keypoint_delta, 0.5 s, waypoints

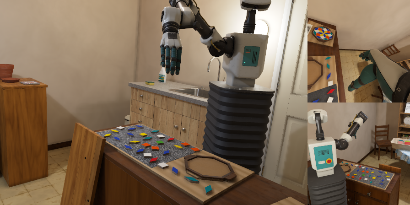R 78 70 911, 0 100 0, 5 0 -100, 96, tips 15 -12 123, 21 106 124, 4 106 125, -13 107 122, -28 104 102. Base. Camera 496, 1 21 98, 100 -7 0

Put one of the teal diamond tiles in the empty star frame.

R502500498500500500500500500 B526499633
